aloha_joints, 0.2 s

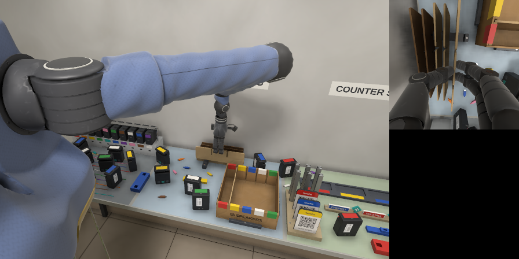R joints 89 58 -121 84 -58 2 -49, 747 -580 120, 1 0 -100, -97 24 -1, 0, tips 0 -10 175, 15 11 178, -15 11 178. Torso joints 922. Base. Camera -378 -494 923, 86 4 -51, 4 -100 -1
[1.557, 1.017, -2.105, 1.475, -1.015, 0.036, -0.860, 0.00, 0.000, -0.010, 0.175, 0.015, 0.011, 0.178, -0.015, 0.011, 0.178, 0.922, 0.000, 0.000, 0.000]

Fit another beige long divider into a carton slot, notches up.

[1.610, 1.071, -2.075, 1.537, -1.094, 0.031, -0.778, 0.00, 0.000, -0.004, 0.172, 0.015, 0.005, 0.175, -0.015, 0.006, 0.175, 0.922, 0.000, 0.000, 0.000]
